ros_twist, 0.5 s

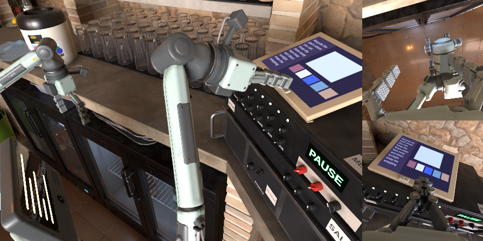R 502 -399 294, 76 -51 -41, -54 -84 5, 0. L 356 215 55, 0 0 -100, 0 -100 0, 116. Camera 34 -506 550, 62 49 -61, 58 -81 -6

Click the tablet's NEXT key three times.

right_twist: {linear: {x: 0.002, y: -0.003, z: -0.008}, angular: {x: 0.00, y: 0.00, z: 0.00}}
right_gripper: {position: 0.000}
left_twist: {linear: {x: 0.000, y: 0.000, z: 0.000}, angular: {x: 0.00, y: 0.00, z: 0.00}}
left_gripper: {position: 0.116}
